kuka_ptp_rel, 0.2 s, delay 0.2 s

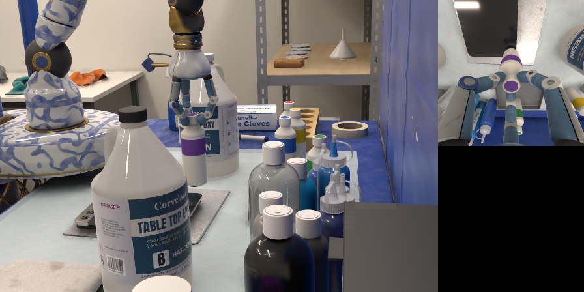R joints -10 24 -38 106 17 56 -95, 460 -158 207, -1 -1 -100, 51 86 -1, 22, tips 0 -18 145, 17 10 145, -17 9 145. Torso joints 579. Base. Camera 758 -1303 503, -20 94 -29, 98 19 -5

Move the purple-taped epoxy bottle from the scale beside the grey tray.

PTP_REL {A1 -0.08, A2 5.11, A3 2.03, A4 -8.59, A5 1.22, A6 3.49, A7 3.78}
GRIP(7.2)
